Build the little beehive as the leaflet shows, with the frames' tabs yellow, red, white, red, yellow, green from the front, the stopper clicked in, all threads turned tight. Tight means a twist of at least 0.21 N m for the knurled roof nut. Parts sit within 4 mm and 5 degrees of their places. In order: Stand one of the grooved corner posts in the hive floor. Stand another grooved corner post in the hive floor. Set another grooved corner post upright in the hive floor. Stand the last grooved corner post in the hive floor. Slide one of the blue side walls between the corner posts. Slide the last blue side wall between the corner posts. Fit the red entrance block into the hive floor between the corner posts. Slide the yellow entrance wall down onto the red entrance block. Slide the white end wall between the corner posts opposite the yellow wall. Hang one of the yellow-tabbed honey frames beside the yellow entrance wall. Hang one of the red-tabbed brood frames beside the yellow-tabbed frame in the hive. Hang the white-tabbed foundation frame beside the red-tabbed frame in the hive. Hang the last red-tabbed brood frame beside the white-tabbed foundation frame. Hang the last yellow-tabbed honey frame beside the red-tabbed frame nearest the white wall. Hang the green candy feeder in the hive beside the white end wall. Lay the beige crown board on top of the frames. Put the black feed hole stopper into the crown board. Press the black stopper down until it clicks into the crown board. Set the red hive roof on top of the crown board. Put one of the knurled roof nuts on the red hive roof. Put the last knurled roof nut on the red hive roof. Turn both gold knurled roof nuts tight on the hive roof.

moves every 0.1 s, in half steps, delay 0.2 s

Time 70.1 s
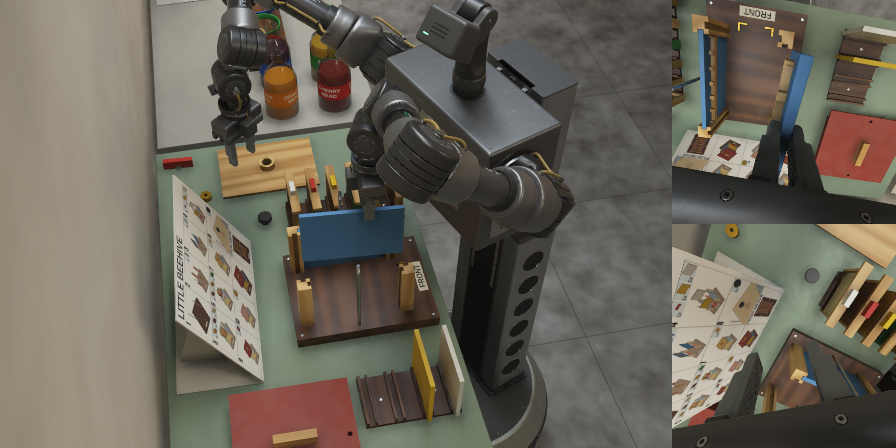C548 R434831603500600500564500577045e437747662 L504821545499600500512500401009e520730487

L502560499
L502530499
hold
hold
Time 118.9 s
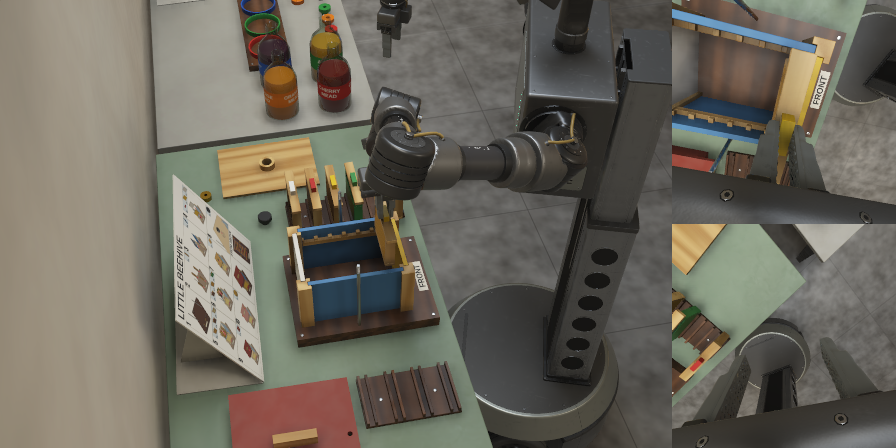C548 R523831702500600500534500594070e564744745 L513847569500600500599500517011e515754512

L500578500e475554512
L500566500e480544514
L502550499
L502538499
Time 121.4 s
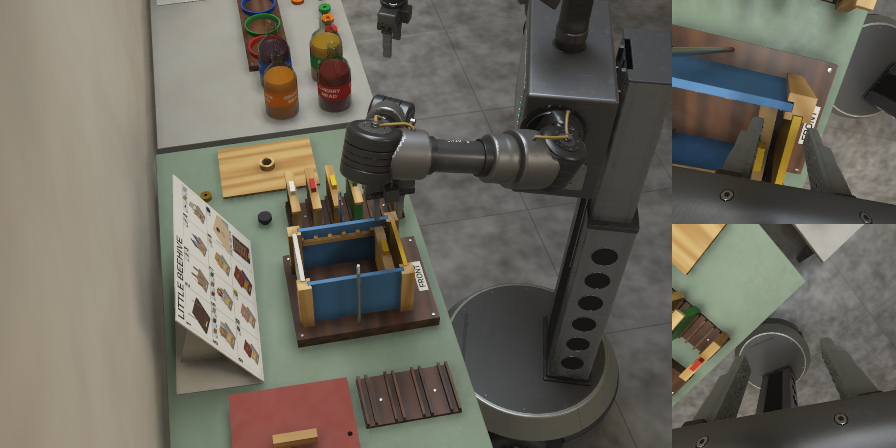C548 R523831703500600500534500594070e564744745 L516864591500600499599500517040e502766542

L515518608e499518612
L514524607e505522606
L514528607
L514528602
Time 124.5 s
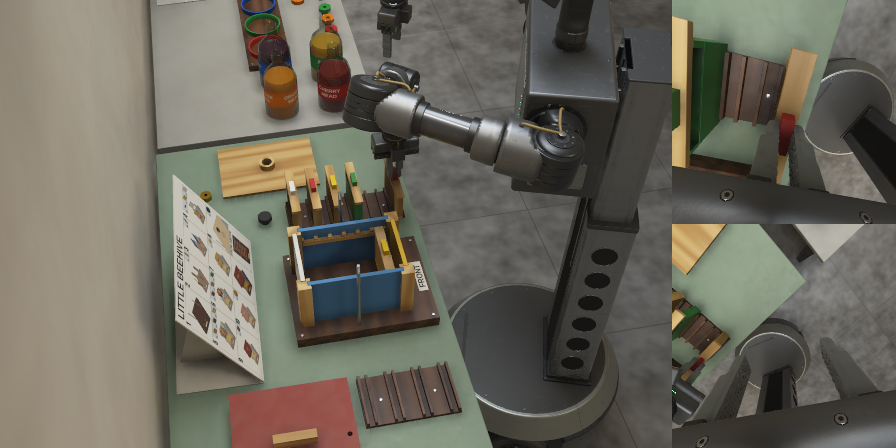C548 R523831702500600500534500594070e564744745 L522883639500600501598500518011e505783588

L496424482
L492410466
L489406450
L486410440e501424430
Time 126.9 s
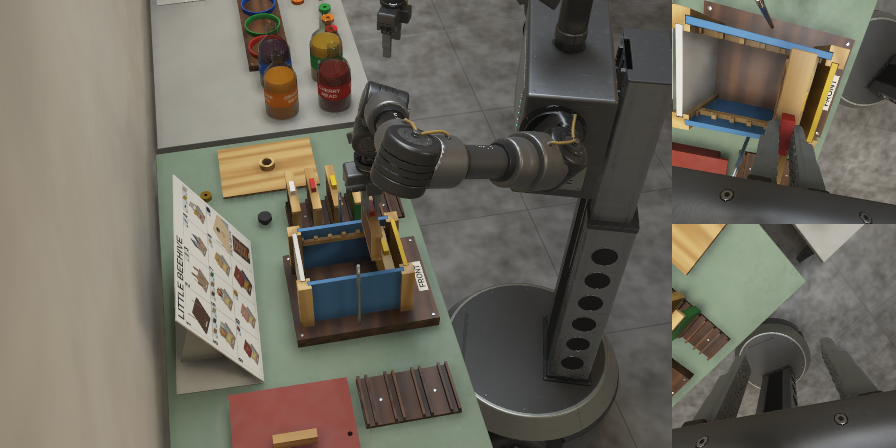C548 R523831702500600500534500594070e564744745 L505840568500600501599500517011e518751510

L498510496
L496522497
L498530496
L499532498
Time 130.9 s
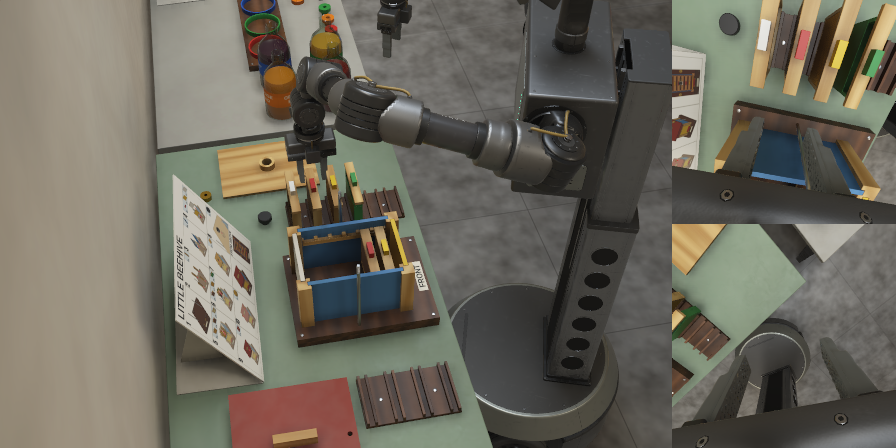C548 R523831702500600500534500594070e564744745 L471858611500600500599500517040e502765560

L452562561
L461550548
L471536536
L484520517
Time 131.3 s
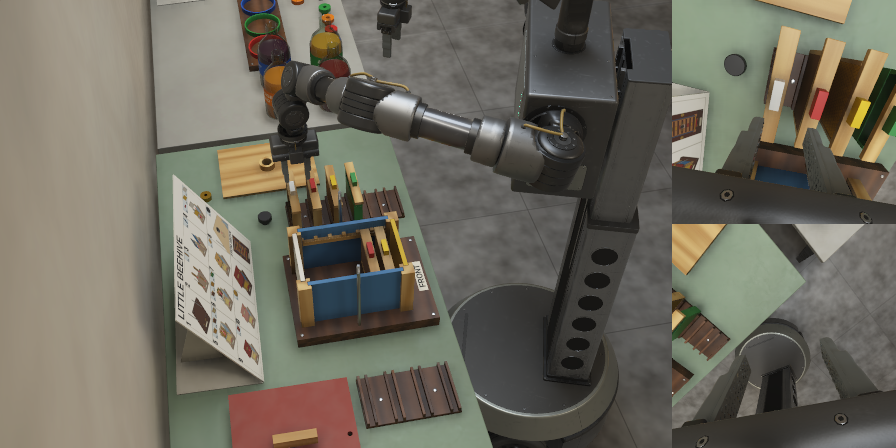C548 R523831703500600500534500594070e564744745 L460871626500600500599500517040e505782586

L494508505
hold
L500500500500502500500
L500500500
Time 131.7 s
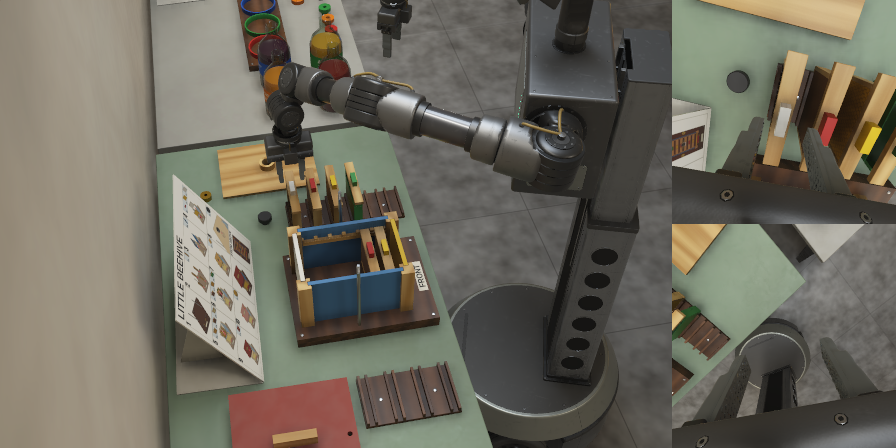C548 R523831702500600500534500594070e564744745 L458874628500600500599500517040e506786591

hold
L499502498
L498518496500498500500
L497534495500496500500
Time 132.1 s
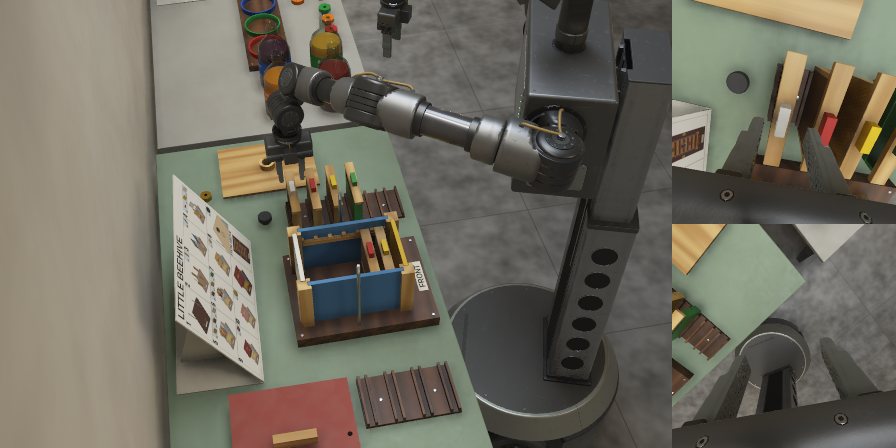C548 R523831702500600500534500594070e564744745 L458874628500600500599500516040e507786591

L501542497
L500536500
L500524500
L500514500
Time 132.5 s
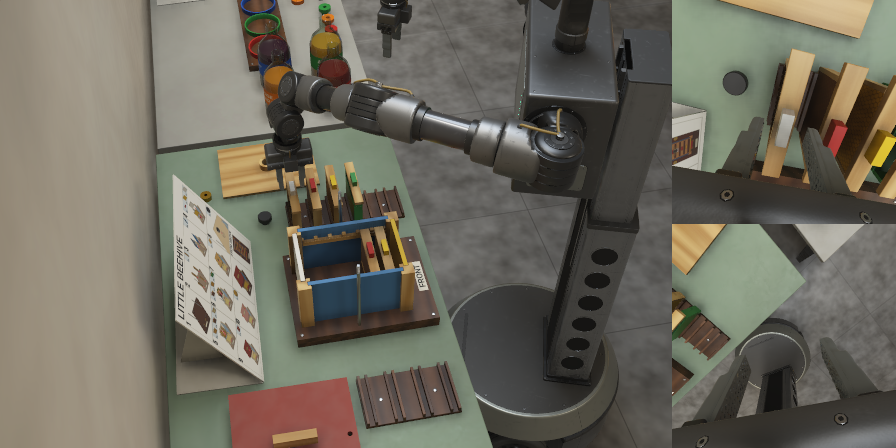C548 R523831702500600500534500594070e564744745 L458881628500600500598500518040e507792592

hold
hold
hold
L502500499500500500460
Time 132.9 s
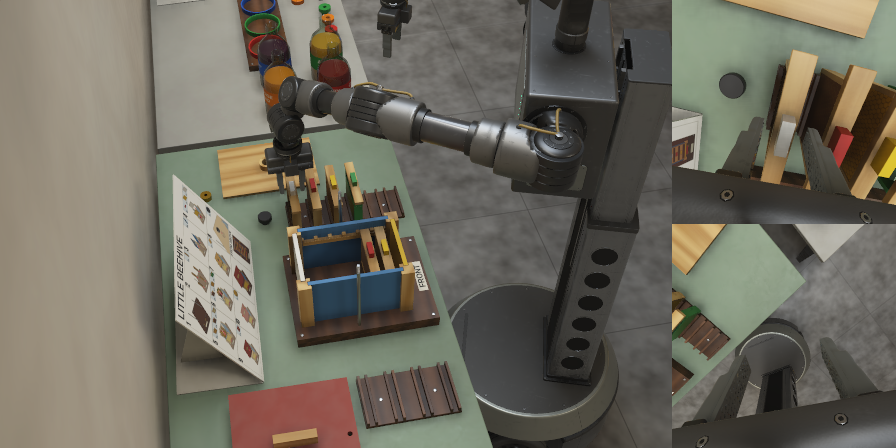C548 R523831702500600500534500594070e564744745 L457883628500600500598500518040e507793593

hold
hold
hold
hold
hold
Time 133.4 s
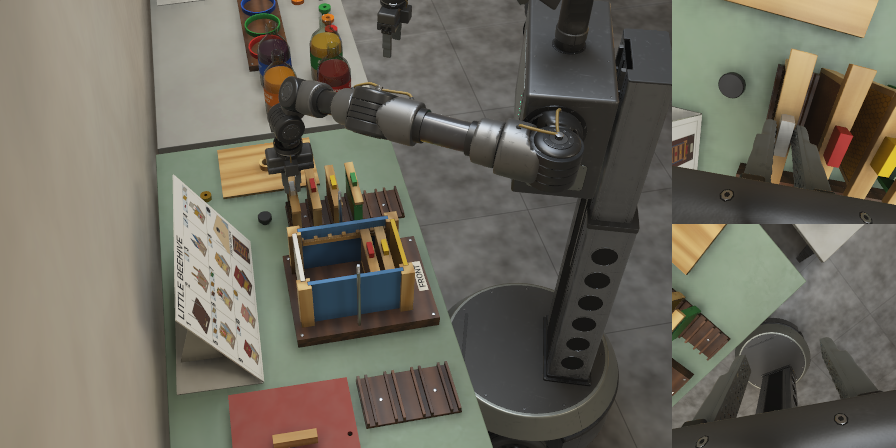C548 R523831702500600500534500594070e564744745 L458883628500600500598500518011e507793593

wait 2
L499476498
L497450495
L495422480
L493410463
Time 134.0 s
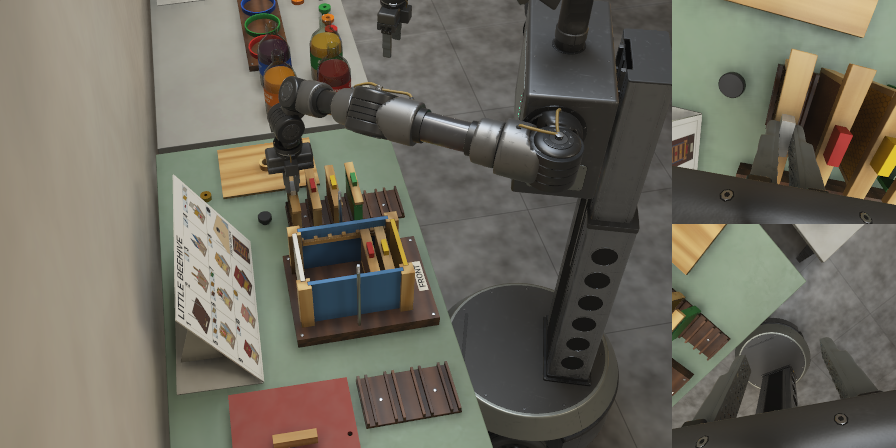C548 R523831702500600500534500594070e564744745 L458882628500600500598500518011e507792592

L490404447
L490408438
L493410435
L493410432
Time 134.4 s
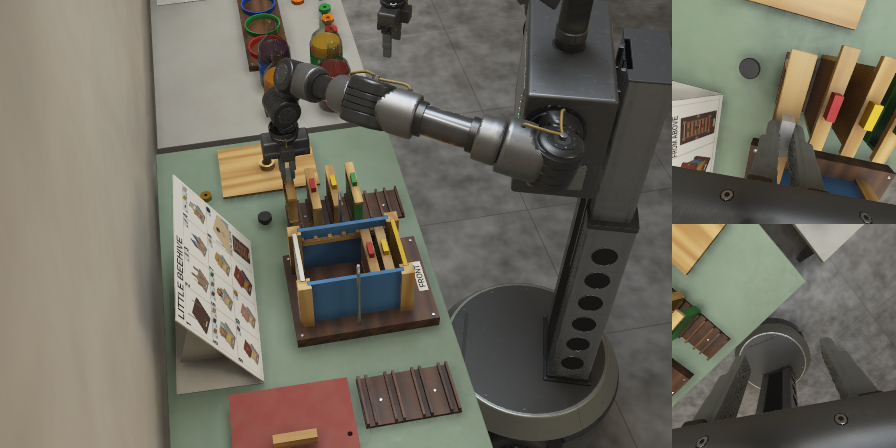C548 R523831702500600500534500594070e564744745 L456862620499600500598500518011e504775580

L499416429
L504424422e508434429
L513440413
L524458404
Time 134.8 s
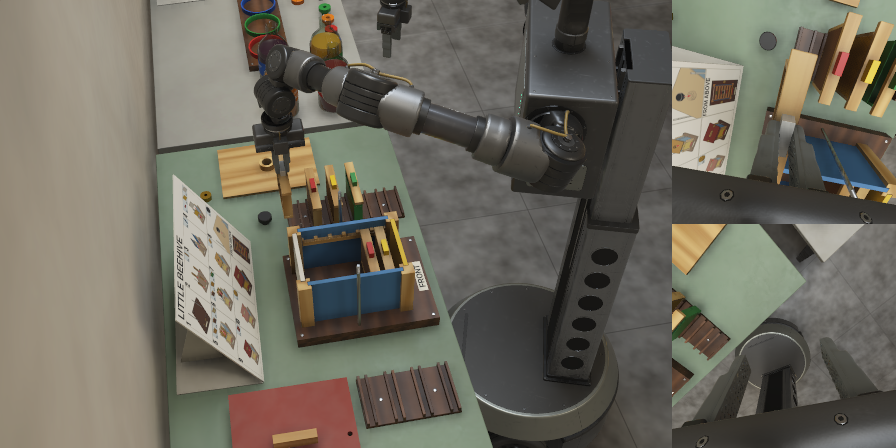C548 R523831702500600500534500594070e564744745 L455844606500600500598500518011e504761566

L541478402
L554492405
L570498417
L583498428e528484393
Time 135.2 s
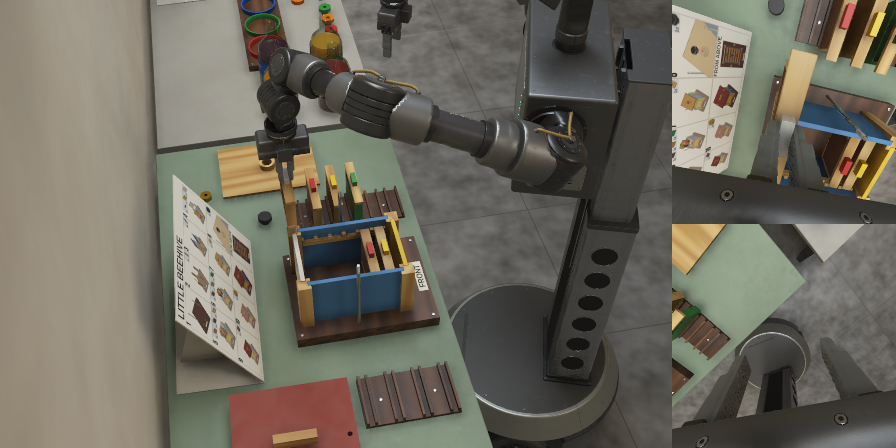C548 R523831702500600500534500594070e564744745 L461837586500600500598500518011e506754542

L594498441499502498500e535478407
L599498452e537480417
L602500463e534490428
L598502472e529496441
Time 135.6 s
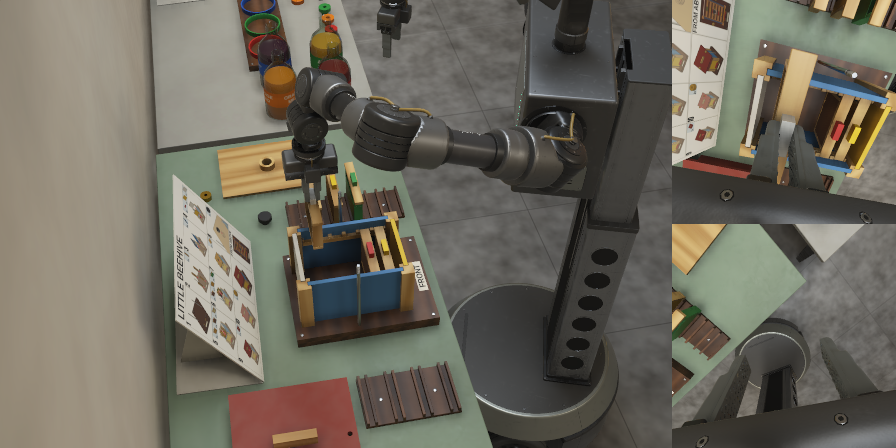C548 R523831702500600500534500594070e564744745 L478837572499600500599501517011e513751521

L573514482e516504463
L542522491e504510480
L519518497
L505508502500500500500
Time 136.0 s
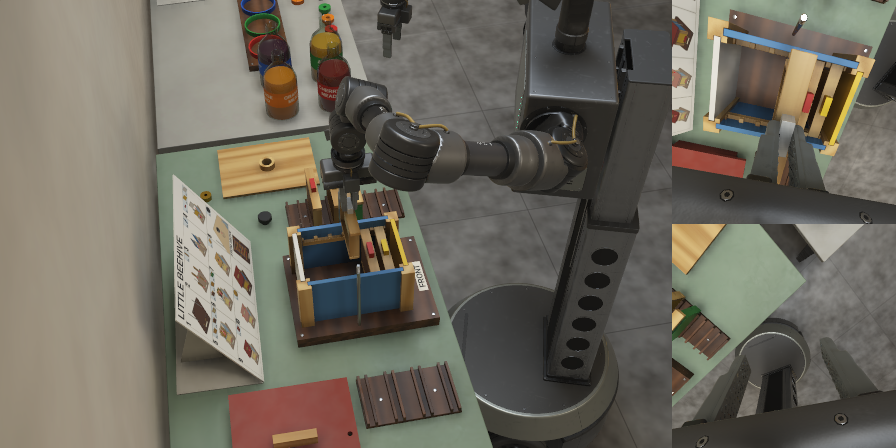C548 R523831702500600500534500594070e564744745 L496838567500600500599500517011e517751512

hold
hold
hold
hold
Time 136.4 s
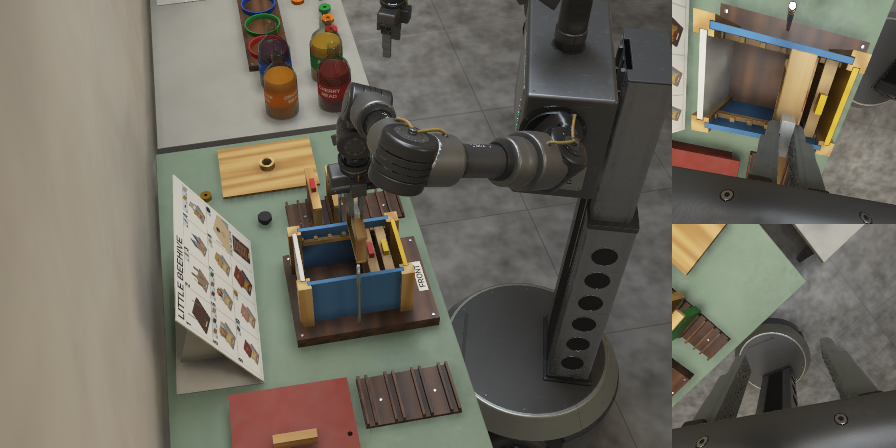C548 R523831702500600500534500594070e564744745 L497840567500600500599500517011e517752512

L498512496
L497524495
L498530496
L499532498
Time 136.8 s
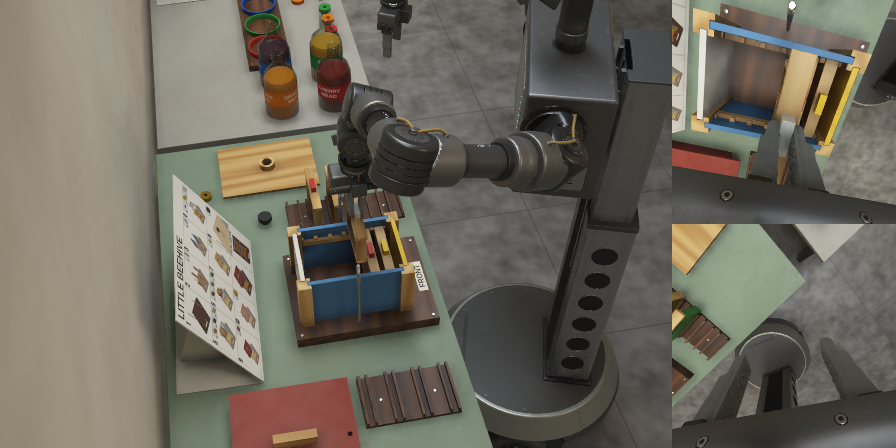C548 R523831702500600500534500594070e564744745 L497842566500600500599500517011e516753512

L500544500
L500560500
L500574500e478544506
L500578500e479546508
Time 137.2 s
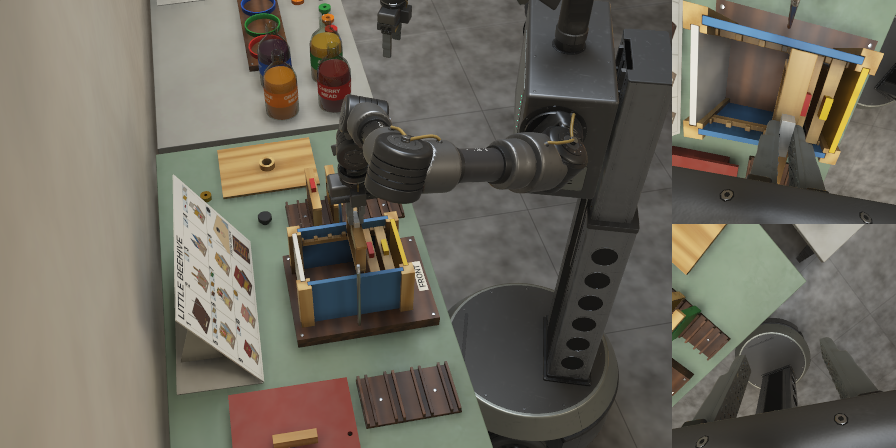C548 R523831702500600500534500594070e564744745 L496848566500600500599500517011e514757512

L500568500e483542506
L502554499e487536504
L500540500e490528503
L502536499e492526502
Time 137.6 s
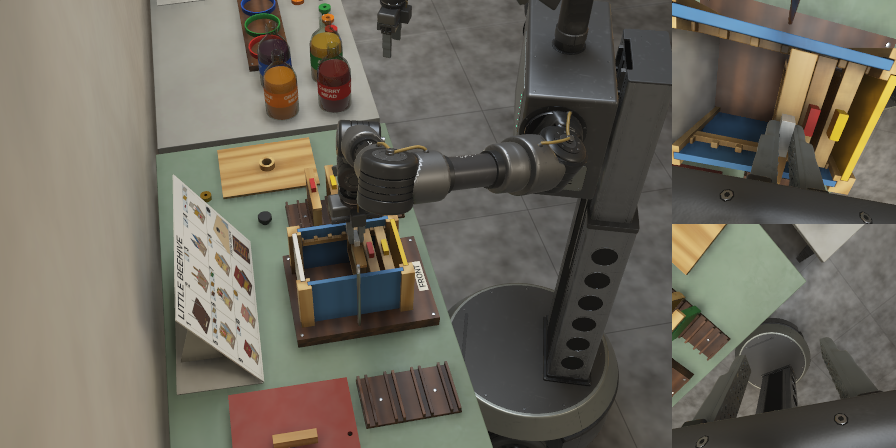C548 R523831702500600500534500594070e564744745 L496865566500600500599500517011e510768514

L500534500e493524504
L500530500e494518505
L500520500
hold
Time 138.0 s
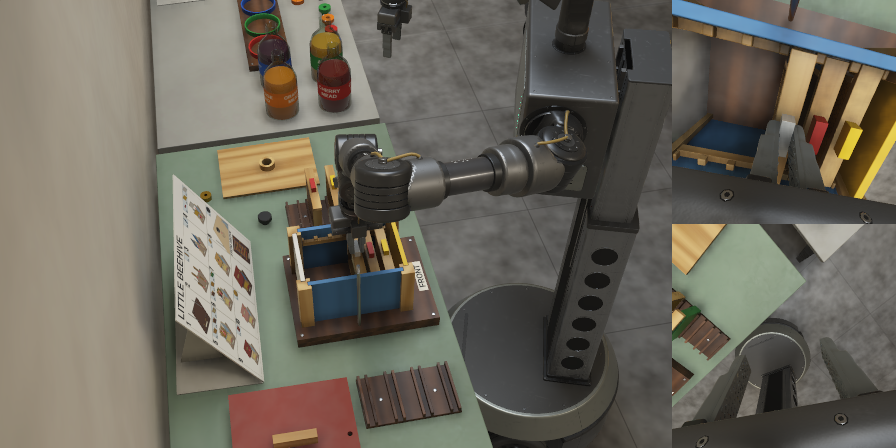C548 R523831702500600500534500594070e564744745 L496871566500600500599500517011e508772514

hold
hold
hold
L500500500502500499515
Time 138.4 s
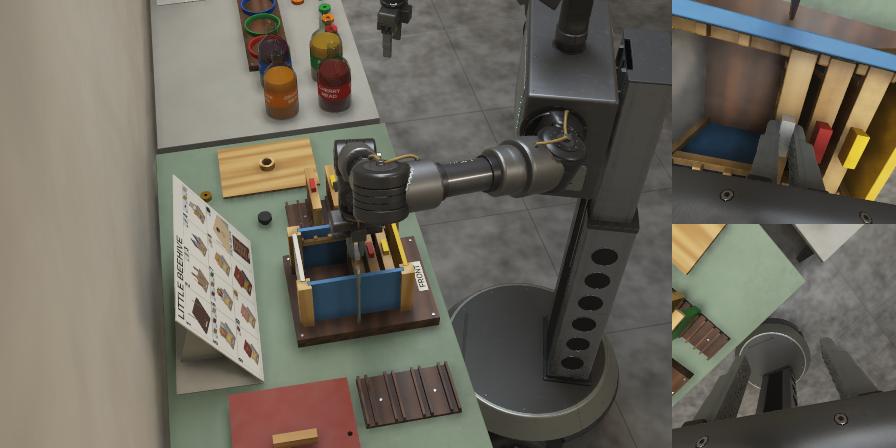C548 R523831702500600500534500594070e564744745 L496874566500600500599500517011e508773515

hold
L500502500500500500500
hold
L500500500
hold
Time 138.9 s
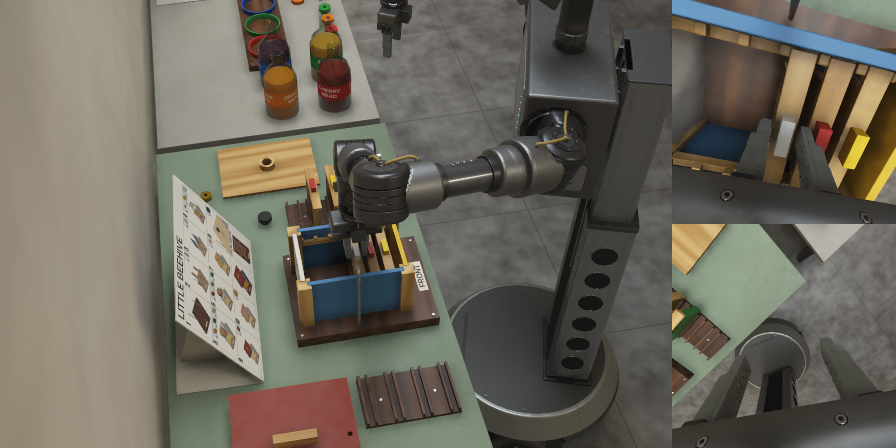C548 R523831702500600500534500594070e564744745 L496874566500600500599500517026e508773515

L501486502
L499462503
L493438517500500500514
L484422539
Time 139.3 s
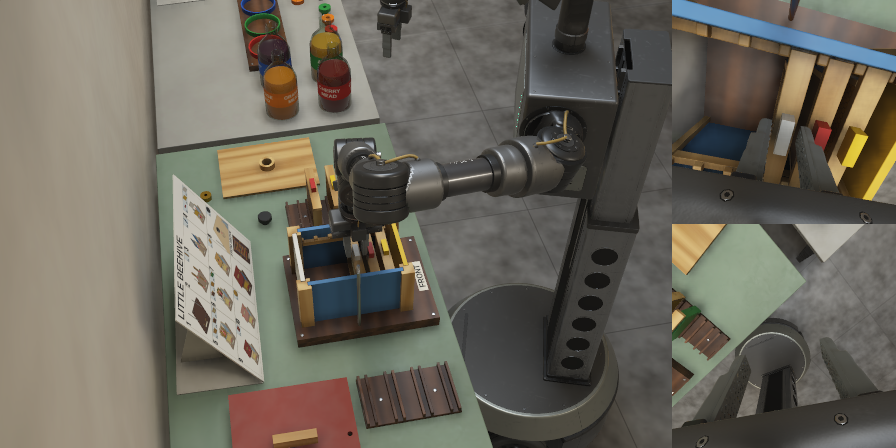C548 R523831702500600500534500594070e564744745 L496871566500600500599500517026e508771514

L477416562
L471420577
L468430585e492450580
L465440588e492456588
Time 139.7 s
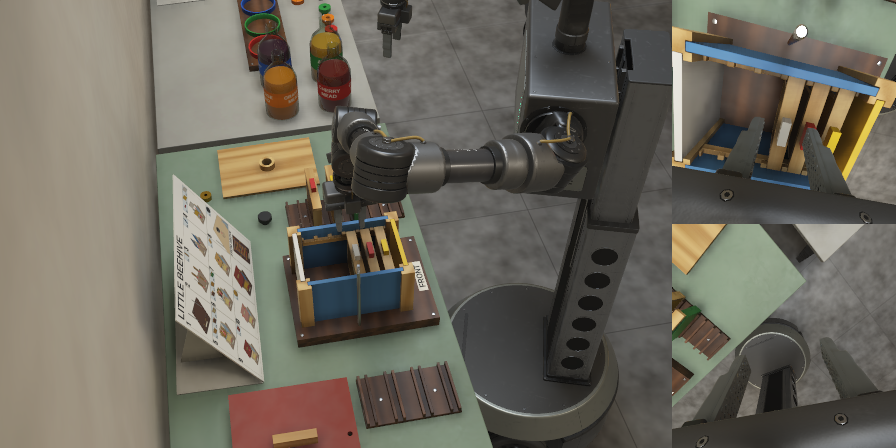C548 R523831702500600500534500594070e564744745 L493856575500600500599500517040e508764519

L463462594
L462496599
L461530597
L463556592
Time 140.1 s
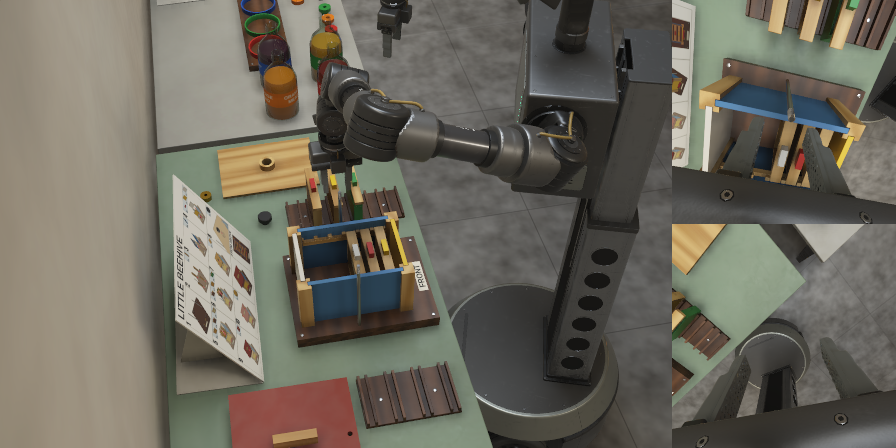C548 R523831702500600500534500594070e564744745 L484847596500600500599500517040e505756542

L466572586
L469574582
L468572580e498556597
L467572578
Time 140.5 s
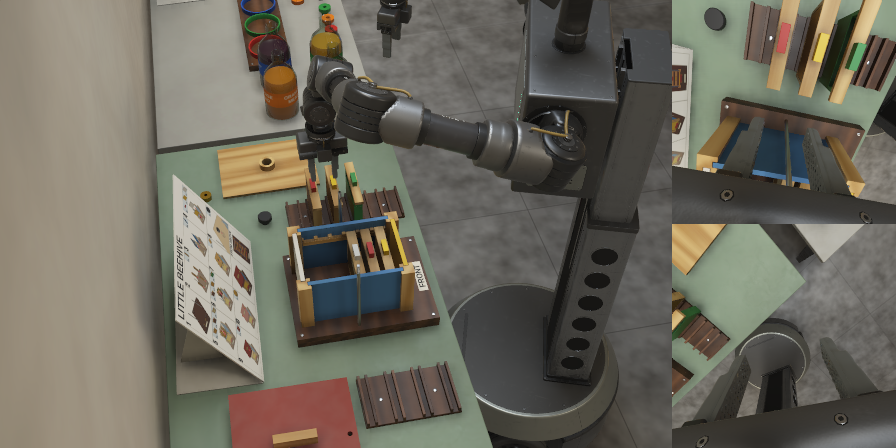C548 R523831702500600500534500594070e564744745 L477859614501600500599499517040e502767563

L472562570
L479548553
L486532531
hold
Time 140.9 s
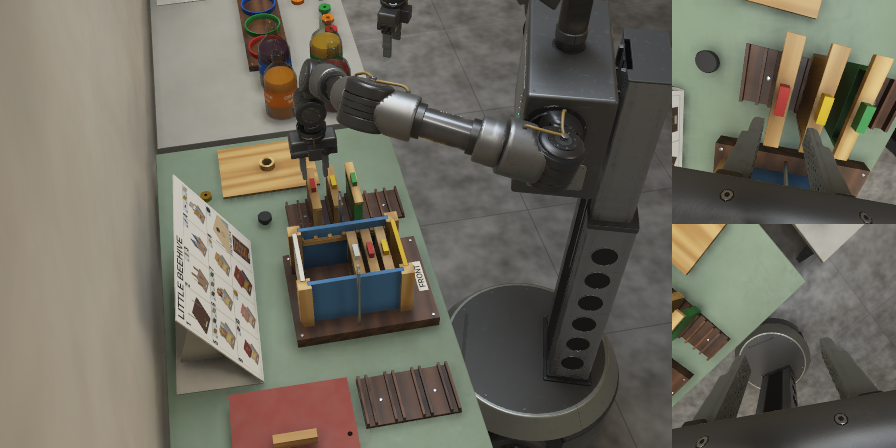C548 R523831703500600500534500594070e564744745 L471872629501600500599499517040e503778581

L498502501
hold
L500500500
L497512499
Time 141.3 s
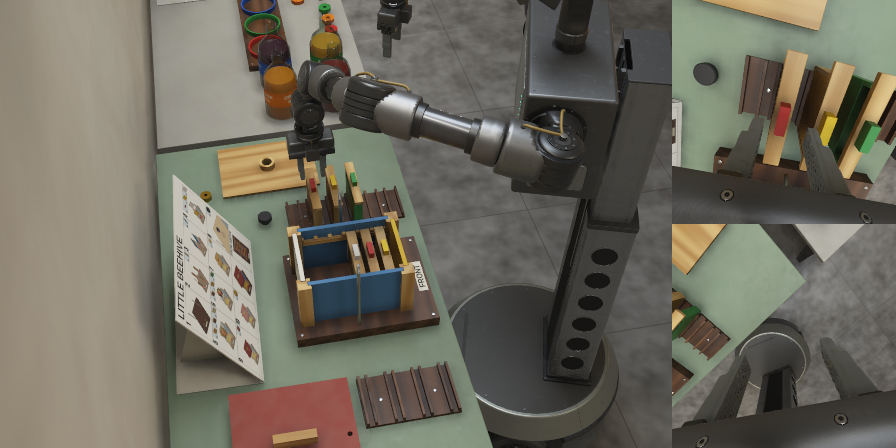C548 R523831702500600500534500594070e564744745 L471873630500600500599500517040e504780583

L496528497
L498540496
L499540498
L500530500
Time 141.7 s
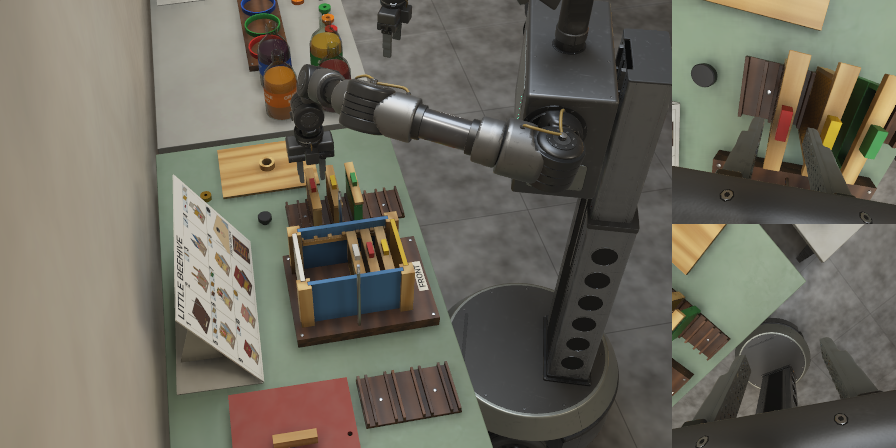C548 R523831702500600500534500594070e564744745 L470877630500600500599500517040e504782584

L500518500
L500508500
hold
hold
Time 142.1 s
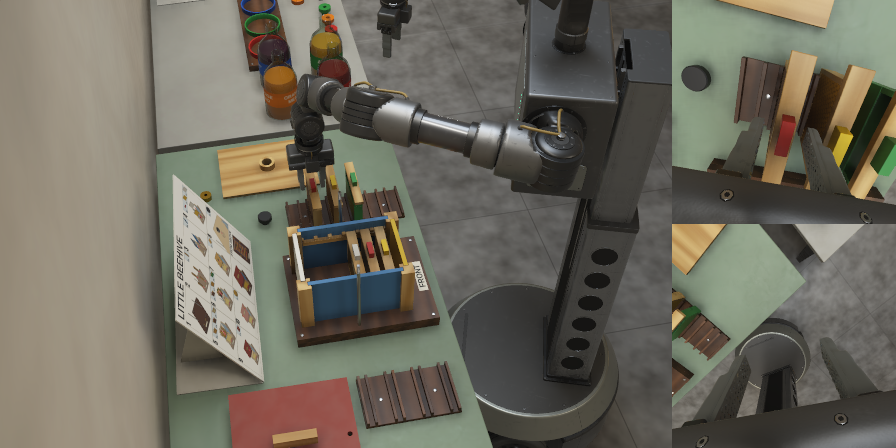C548 R523831702500600500534500594070e564744745 L470883630500600500599500517040e504787585

L500500500500500500460
hold
hold
hold
hold
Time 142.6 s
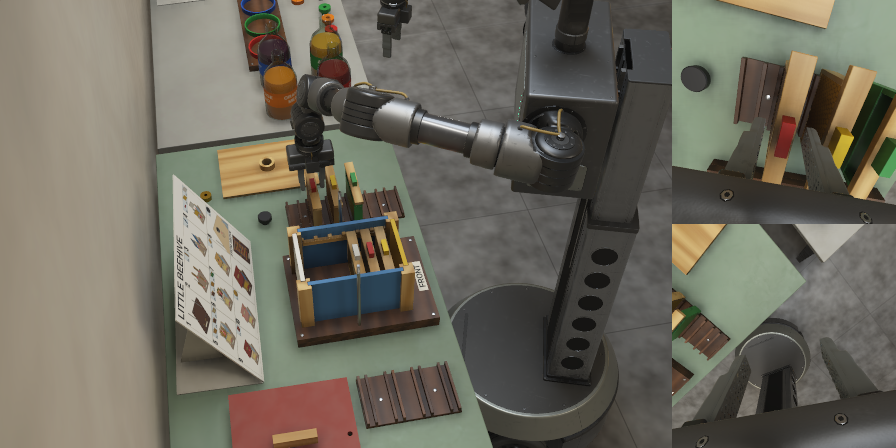C548 R523831702500600500534500594070e564744745 L470883630500600500599500517030e504787585

hold
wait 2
L500478496
L498452492
L494426478
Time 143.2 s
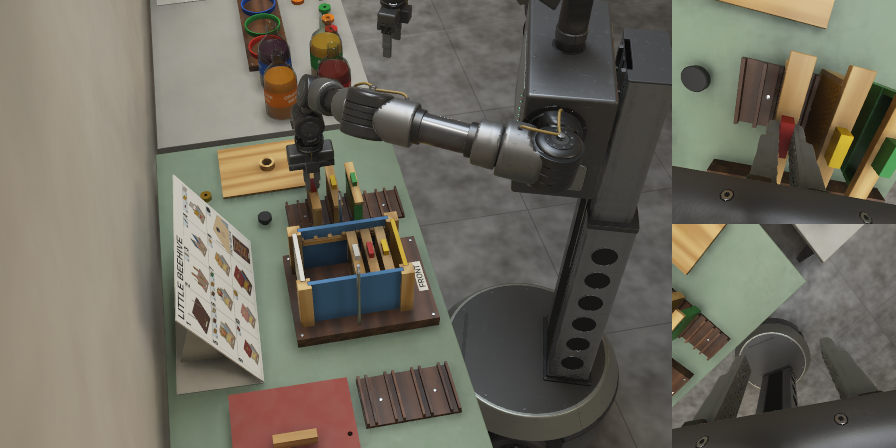C548 R523831702500600500534500594070e564744745 L470883630500600500599500517011e504786584

L494414465e497432462
L491408449e498422445
L491410440
L493412436
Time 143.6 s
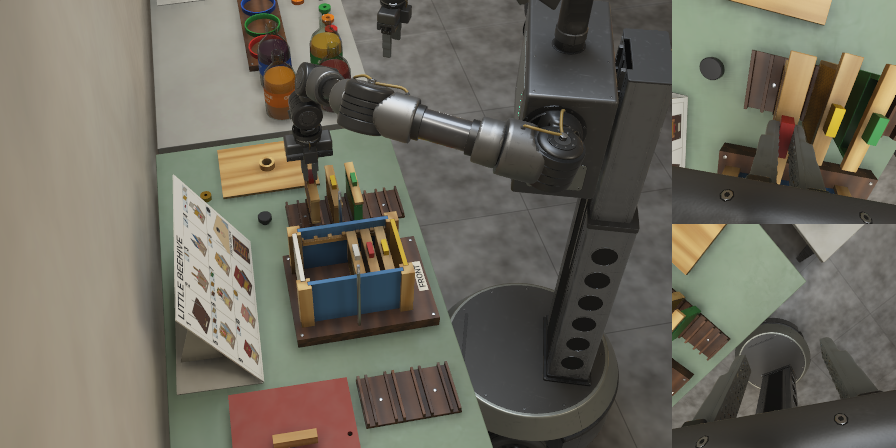C548 R523831702500600500534500594070e564744745 L469868625500600500599500517011e503773576

L496412437
L499412438
L502416437
L507438423
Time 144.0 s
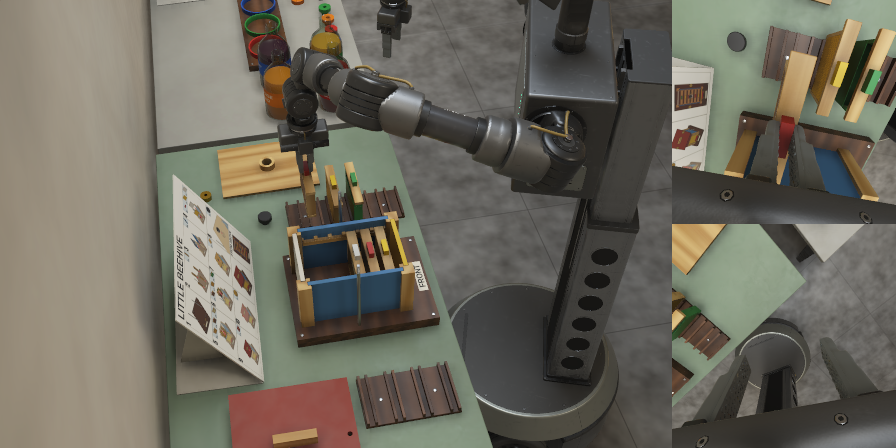C548 R523831702500600500534500594070e564744745 L468850612500600500599500517011e504760563

L515464408e512464412
L524486399
L534496397
L546500402
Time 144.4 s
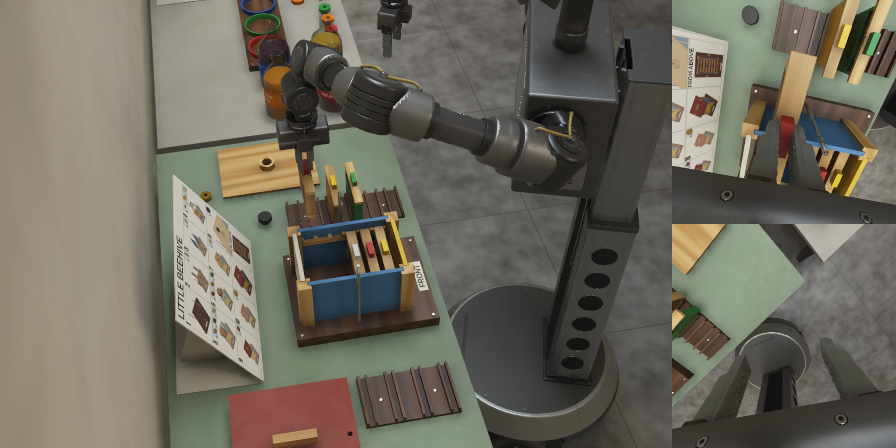C548 R523831703500600500534500594070e564744745 L470839596500600500599500517011e507752545

L554498409
L559498416
L561500424e535494416
L548504443
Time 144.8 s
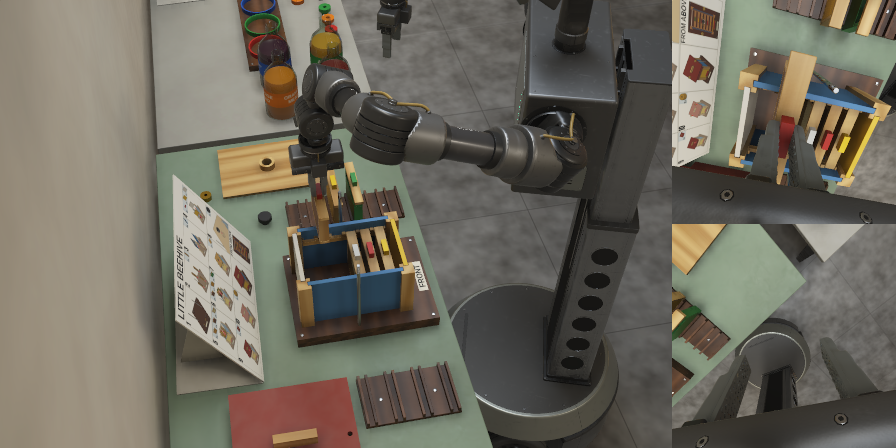C548 R523831702500600500534500594070e564744745 L478839578499600500599500517011e510752528

L534508465
L517508485
L505504496
hold
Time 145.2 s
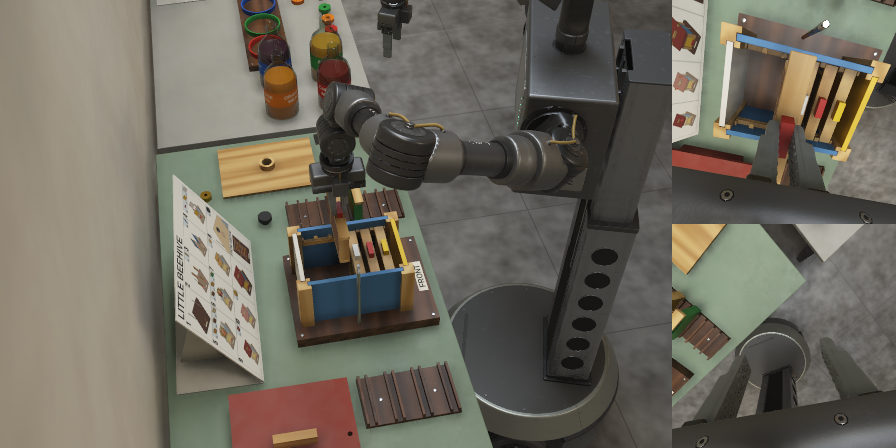C548 R523831702500600500534500594070e564744745 L489840565500600500599500517011e516752514

hold
L499512498
L498524496
L498530496
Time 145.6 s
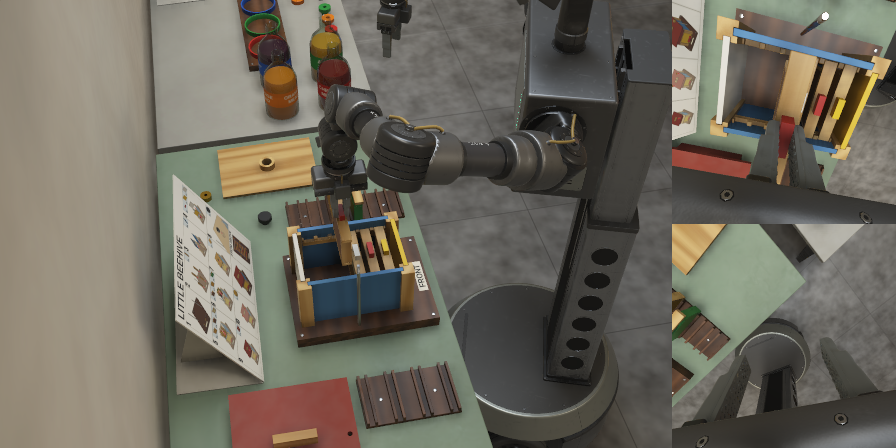C548 R523831702500600500534500594070e564744745 L489840565500600500599500517011e516752514

L497530499
L501542502
L501558502
L500572500e479540508
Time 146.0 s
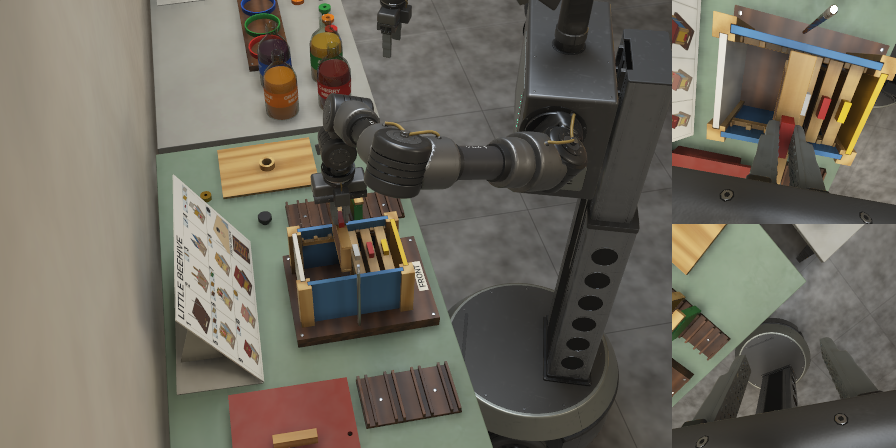C548 R523831702500600500534500594070e564744745 L488847565500600500599500517011e514757514

L500580500e478546511
L500570500e482542509
L502554499
L500540500
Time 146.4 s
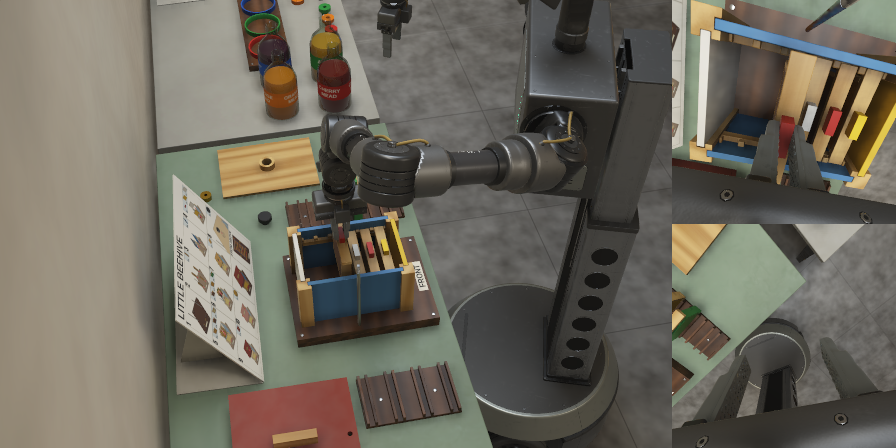C548 R523831702500600500534500594070e564744745 L488862565500600500599500517011e509766515

L502536499
L503534501
L500530500
L500518500
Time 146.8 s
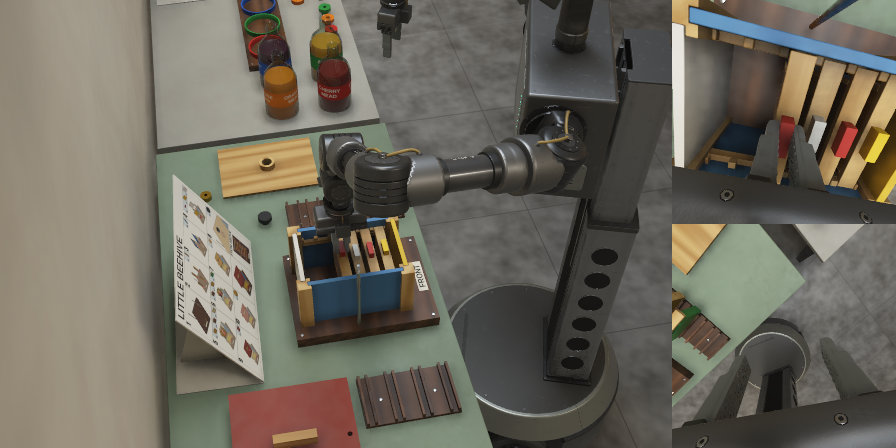C548 R523831702500600500534500594070e564744745 L488870565500600500599500517011e508770516

hold
hold
L500502500500500500515
hold
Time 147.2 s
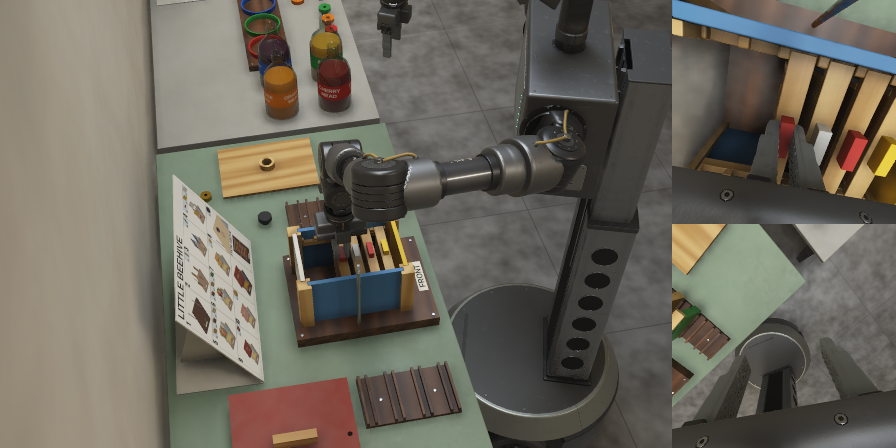C548 R523831702500600500534500594070e564744745 L488874565500600500599500517011e507773516

hold
hold
hold
hold
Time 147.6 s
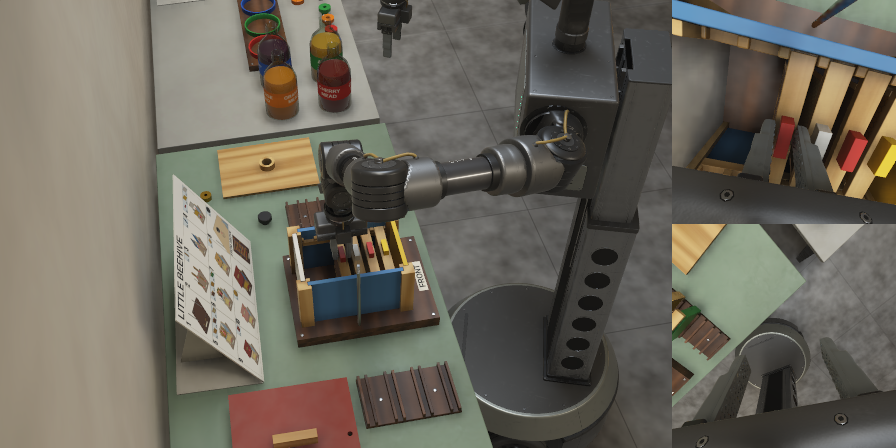C548 R523831702500600500534500594070e564744745 L488874565500600500599500517026e507773516

L501486502
L500464504
L498438519500500500514
L498422541e503446530
L498416563e500438554
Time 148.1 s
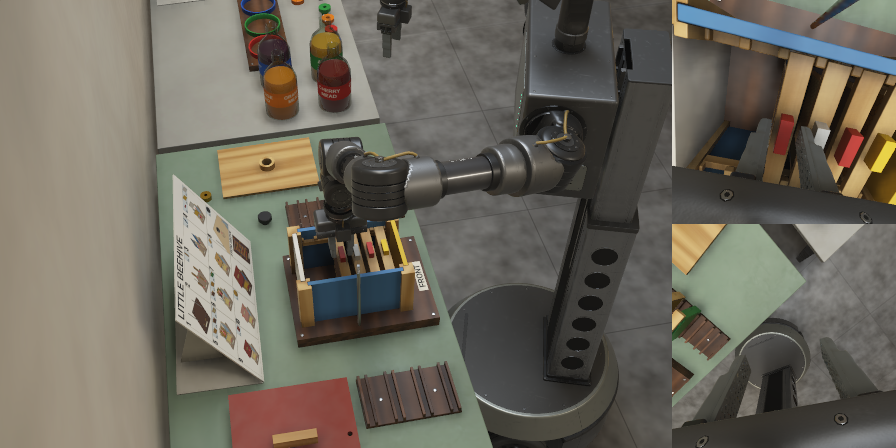C548 R523831702500600500534500594070e564744745 L488871565500600500599500517026e508771516

L496420578
L494428588
L494440592
L493462599
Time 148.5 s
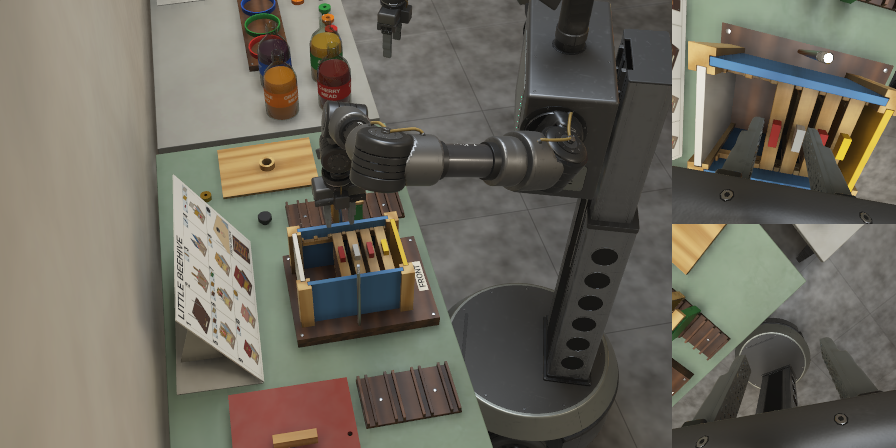C548 R523831702500600500534500594070e564744745 L487855577500600500599500517040e508760525

L493496604
L495530603e483518602
L493556595
L494568588
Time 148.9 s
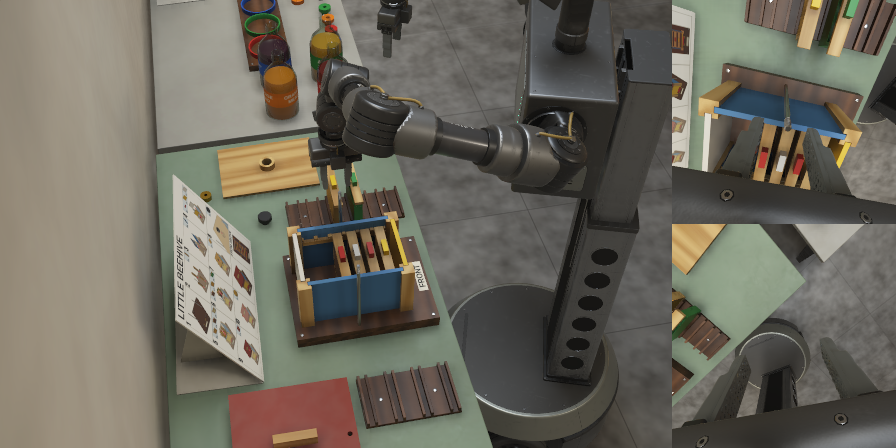C548 R523831702500600500534500594070e564744745 L486847597500600500599500517040e505756543

L495574585
L495572585
L494570583
L494560574
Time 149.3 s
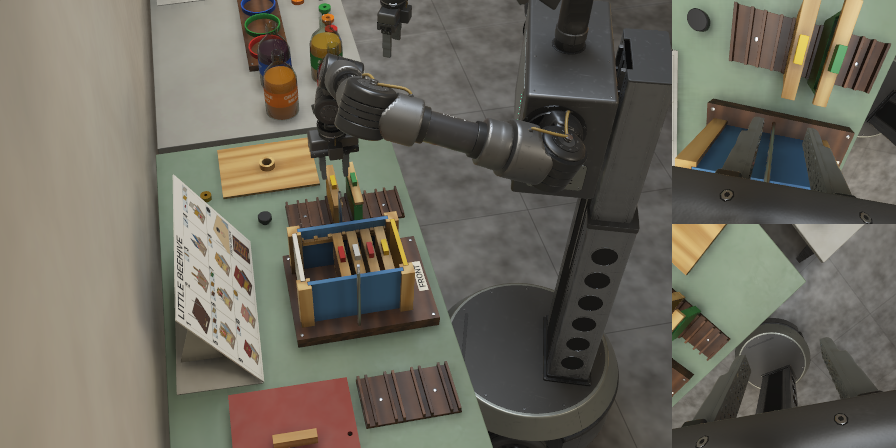C548 R523831702500600500534500594070e564744745 L485861618500600500599500517040e502768567

L497548557
L497530535
hold
L500502500
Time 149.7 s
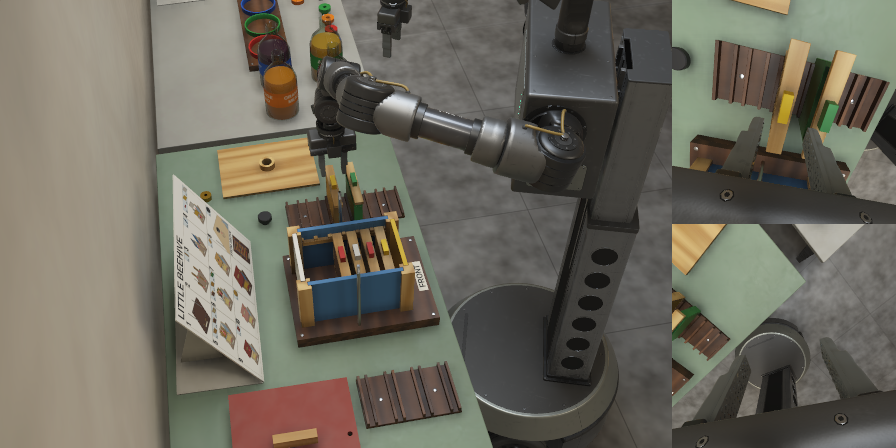C548 R523831703500600500534500594070e564744745 L484872631500600500599500517040e503776579

hold
L500500500
L497510499
L498528496
